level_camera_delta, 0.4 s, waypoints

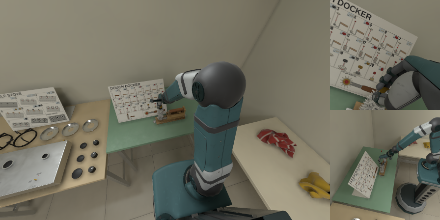R -44 592 538, -26 97 0, -1 0 100, 10, tips 20 31 123, 23 51 123, 7 62 125. Base. Head -10 50. Camera 778, 0 77 64, 100 0 0

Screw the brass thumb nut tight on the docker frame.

R506501500500509506512t494492501i502507502m500506501 B500500500
